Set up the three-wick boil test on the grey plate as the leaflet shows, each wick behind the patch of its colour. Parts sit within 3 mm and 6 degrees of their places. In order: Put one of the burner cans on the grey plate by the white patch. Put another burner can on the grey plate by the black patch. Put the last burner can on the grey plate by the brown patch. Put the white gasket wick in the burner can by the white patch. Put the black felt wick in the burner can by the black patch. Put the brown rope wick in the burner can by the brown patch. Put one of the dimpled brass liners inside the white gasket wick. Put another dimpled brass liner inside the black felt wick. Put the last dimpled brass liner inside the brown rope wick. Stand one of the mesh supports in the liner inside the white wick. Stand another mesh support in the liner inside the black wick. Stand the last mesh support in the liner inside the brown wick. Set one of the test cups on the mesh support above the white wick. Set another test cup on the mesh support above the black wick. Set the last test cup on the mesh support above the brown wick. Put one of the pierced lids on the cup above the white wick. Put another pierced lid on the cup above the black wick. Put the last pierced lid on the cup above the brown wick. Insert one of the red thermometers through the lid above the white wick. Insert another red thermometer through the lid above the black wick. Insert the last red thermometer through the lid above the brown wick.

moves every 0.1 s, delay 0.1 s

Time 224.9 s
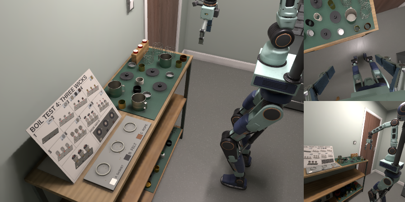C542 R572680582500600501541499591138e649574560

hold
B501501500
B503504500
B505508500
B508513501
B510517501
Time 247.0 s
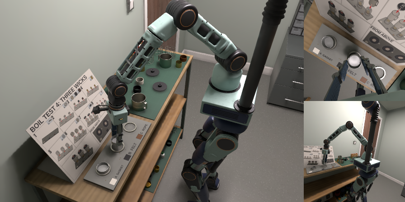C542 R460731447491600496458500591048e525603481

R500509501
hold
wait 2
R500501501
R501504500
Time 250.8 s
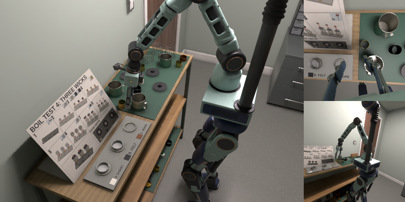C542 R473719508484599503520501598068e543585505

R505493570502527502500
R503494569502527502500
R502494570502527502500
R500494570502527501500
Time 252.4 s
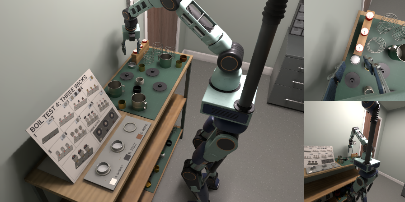C542 R469719610495596526598500517068e522607534

hold
hold
hold
hold
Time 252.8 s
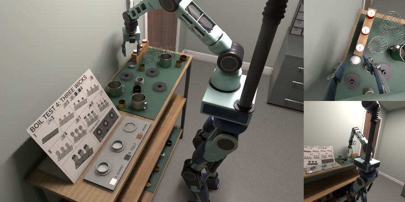C542 R469720610495596527598500518068e521607534

R500505497
R500512495
R499522496
R499528499500501500500
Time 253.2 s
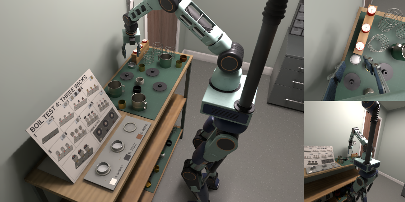C542 R469725608495596527598500518068e520609534

R501531500
R500529500
R500522499
R500514500
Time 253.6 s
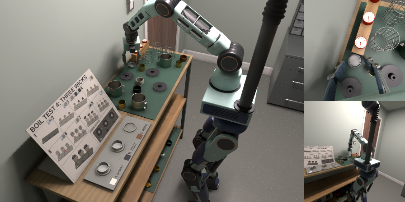C542 R469738608495596527599500517068e516616536

R501507500
R500503500500500500474
R500500500
hold
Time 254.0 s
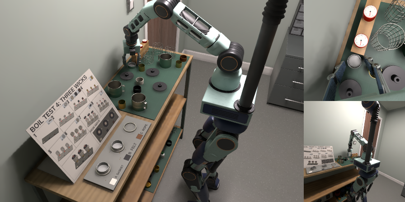C542 R469739608495596527599500517061e516617537

hold
hold
hold
R500499500500500500492
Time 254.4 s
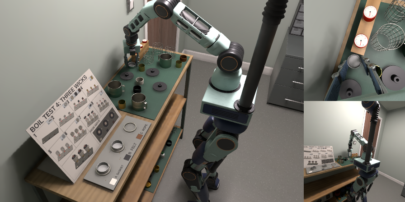C542 R469739608495596527599500517049e516617537

R500492500
R500481500
R500468499
R500461495500499500500
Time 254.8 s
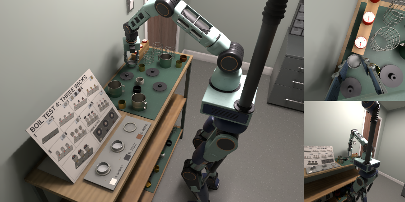C542 R469731608495596527599500517048e518612535

R501465480500497499500
R501475463500494499500
R501485446500487499500
R502492436500480500500
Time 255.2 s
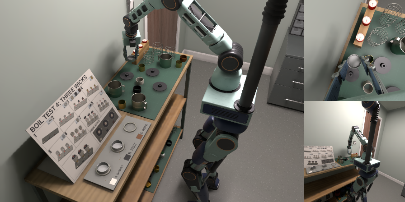C542 R469720593492596527596500528048e525600525

R503497431500475500500
R502499430499472499500
R502500431499470499500
R502500431499470499500
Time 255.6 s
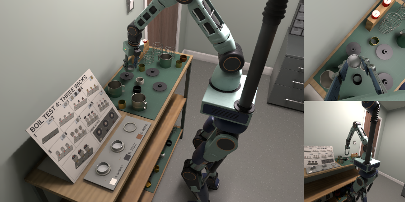C542 R470719563482596522577500564048e535590515

R502500430499470500500
R502500430499470500500
R503500430499469500500
R502499431499470500500
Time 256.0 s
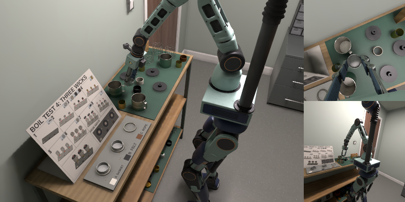C542 R472719533474596512541500591048e544584510

R502499431499470500500
R502500430499470499500
R502501430500471500500
R502502431499474500500
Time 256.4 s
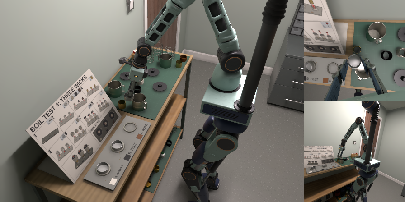C542 R473719503472596500497499600048e546583506

R502506437499480500500
R502512445499487500500
R501522463499493500500
R501529480
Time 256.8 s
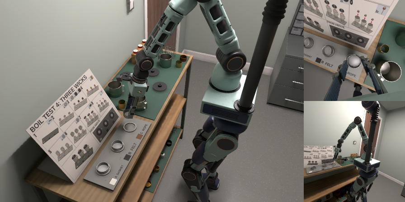C542 R473724479473596494475499597048e542586498

R500527493
R500518499
R500509501
hold
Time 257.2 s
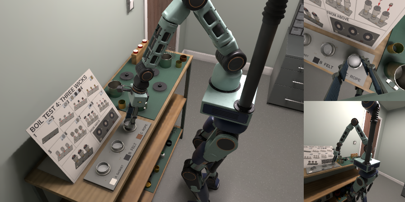C542 R473733478473596493475500597048e535590496

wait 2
R500500500
R501503500
R502505500
R502505500
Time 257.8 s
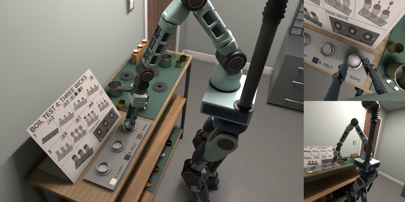C542 R474734478473596493475500597048e535591495

R502505500
R501506500
R500506500
R500506500
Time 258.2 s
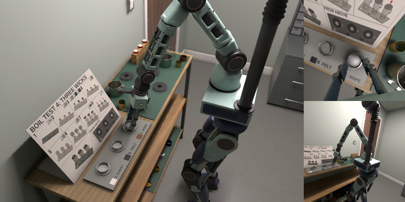C542 R474736478473596493475500597048e533592495

R500505500
R500503500
hold
R500500500
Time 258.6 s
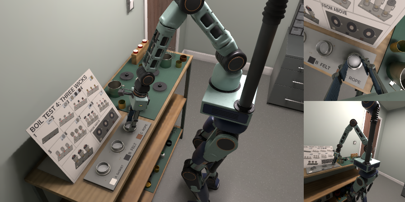C542 R474737478473596493475500597048e532593494

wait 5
R500500500500500500512
hold
hold
hold
R500496500
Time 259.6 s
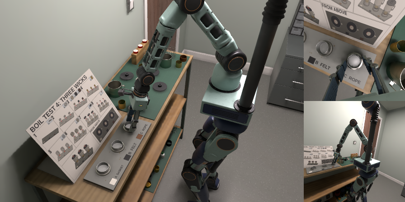C542 R474737478473596493475500597061e532593494

R500488500
R501477502
R501468505
R502467517500502499500
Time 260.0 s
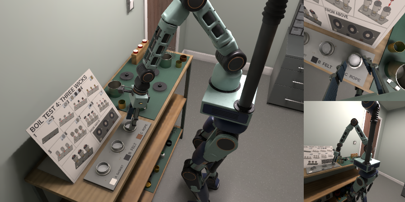C542 R475730478473596493475500597061e539588497

R503475536500506498500
R504484552500511497503
R505491563501515496500
R506496566501518495500
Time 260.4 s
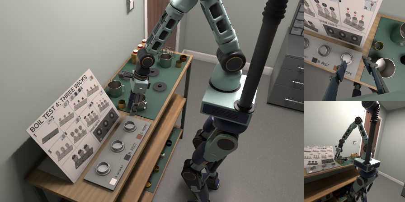C542 R476720499476597497490500599064e546583507

R506497566500519495500
R506497567500520495500
R507498567500520495500
R506498565500519495500
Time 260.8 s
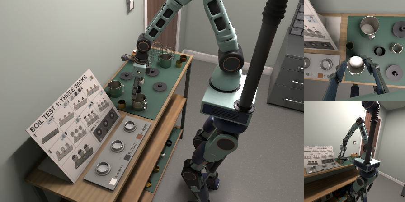C542 R479719525482598502516501599064e546583516

R506498565499519495500
R506500565499518495500
R506503563499516496500
R505509553499512497500
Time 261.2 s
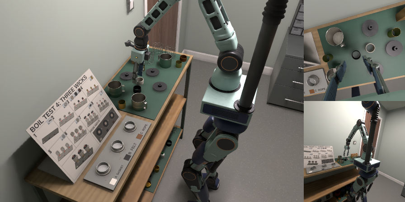C542 R482719556491600503545501589064e543587526

R504517540500507499500
R502521523501503500500
R500519509
R500512501
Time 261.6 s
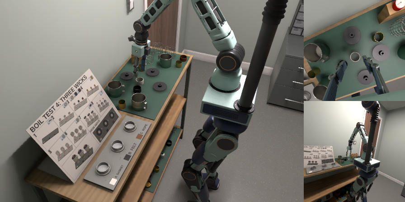C542 R483726568493600503551501586064e537593533

R500505499
hold
hold
hold
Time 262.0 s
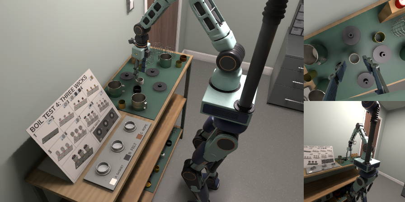C542 R483728568493600504551500586064e537593533

R499505500
R499510500
R499516499
R500518500
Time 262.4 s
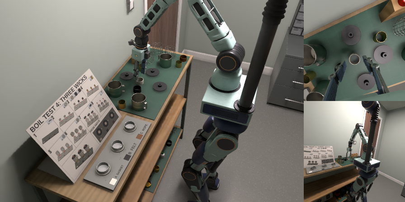C542 R483732568493600504551500586064e535595534

R501516500
R500510500
R500505500
R500502500500500500474
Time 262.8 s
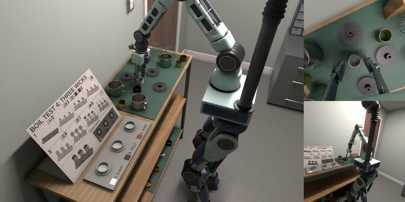C542 R483737568493600504551500586064e532598536

hold
hold
hold
hold
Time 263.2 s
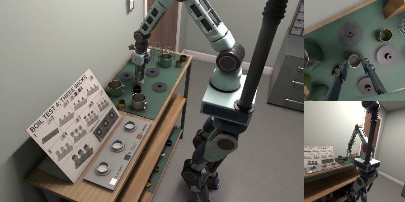C542 R483737568493600504551500586044e532598536

hold
R500498500500500500492
R500491500
R500481500
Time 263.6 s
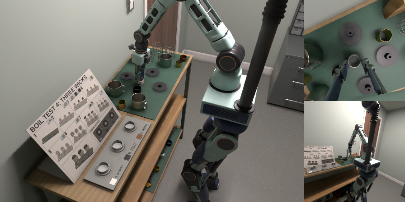C542 R483736568493600504551500586044e533597535

R500468499
R499460495
R495464480500499500500
R491475463500497499500
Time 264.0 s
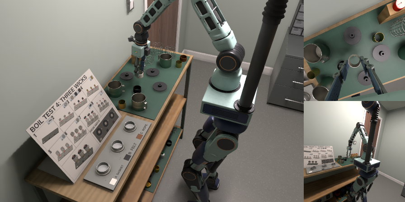C542 R482721564492600504550500586044e540589529

R487486446500493499500
R485494436500490499500
R485498433500487500500
R485499432499484500500
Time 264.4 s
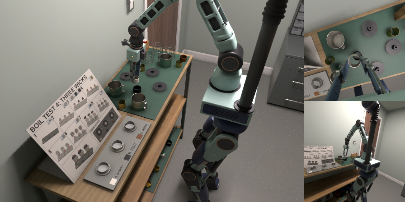C542 R476717538493600504537499593044e542586518

R484500432499483500500
R484500432499482500500
R485500432499483500500
R484500432499483500500
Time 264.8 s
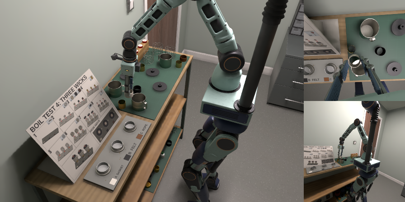C542 R469717509492600501512500599044e539587508

R484500433500483500500
R484500432500482501500
R485500433499483501500
R485500432499483500500
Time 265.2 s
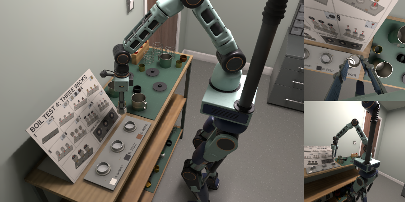C542 R462717479492600500486499599044e533592498

R484500432499483500500
R484500432499482501500
R485500432499483501500
R485501433499484500500
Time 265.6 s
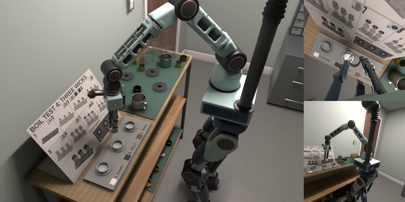C542 R455717450493600497461500592044e525600487

R484503433499486500500
R485507437499490501500
R488513449499494501500
R491519462499497501500
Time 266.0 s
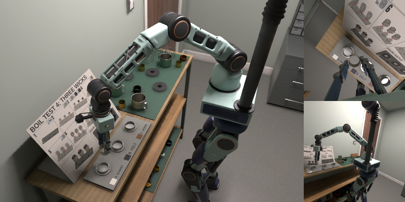C542 R449720423494600496446500584044e518616474

R495521481
R498517494
R499508500
R500503502
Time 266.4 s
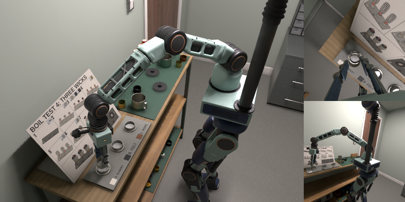C542 R448726417493600495446500584044e516622470

hold
hold
R500500500
R500502500
R500504500
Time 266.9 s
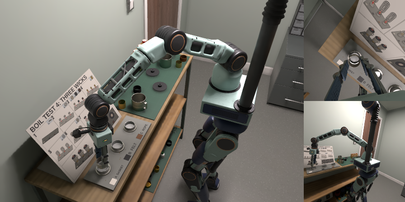C542 R448727418493600495446500584044e516622470

R499506500
R499506500
R500505500
R500505500
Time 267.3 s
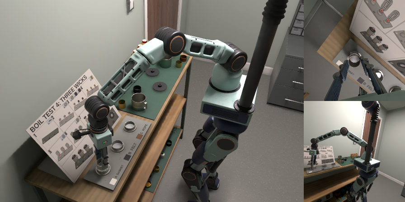C542 R448729418493600495446500584044e515623470

R500505501
R500505500
R500505500
R500506500
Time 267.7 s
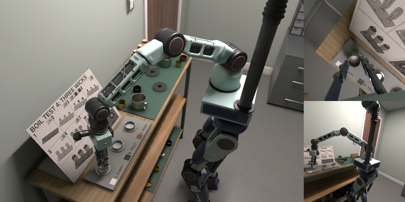C542 R448731418493600495446500584044e515624469

R500506500
R500505500
R500505500
R500505500
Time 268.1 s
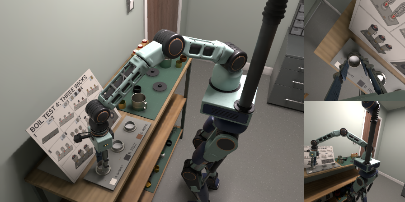C542 R448734418493600495446500584044e514625469

hold
hold
R500501500500500500512
hold
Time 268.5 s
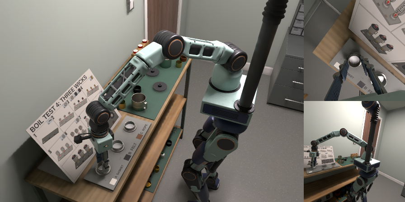C542 R448735418493600495446500584044e514625469

hold
hold
R500498500
R500491500
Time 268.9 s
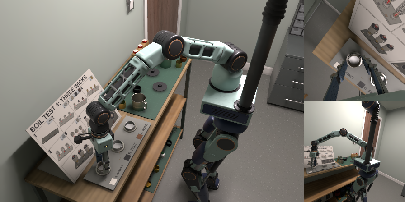C542 R448735418493600495446500584056e514625469

R501482503
R504476515
R507475530500502500504
R511480548500506500500
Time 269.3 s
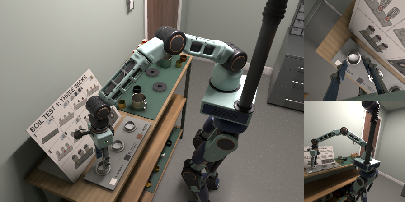C542 R449727422493600495446500584056e517616474

R515488560500510499505
R517494567501513499500
R516496568501516499500
R516497568500517499500
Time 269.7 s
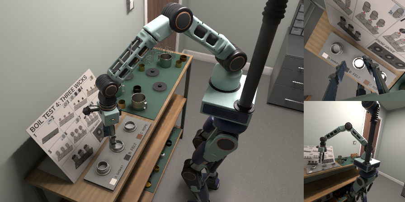C542 R455722448492600497460500592063e525601488

R516497568500517499500
R517497566501516499500
R517497567501517499500
R516497567501517499500
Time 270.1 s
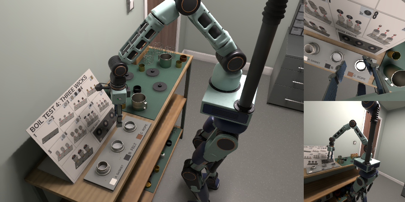C542 R463721478492600498485501599063e532592500

R516498567501517499500
R516498568501516500500
R516497568500517500500
R516497566500517499500
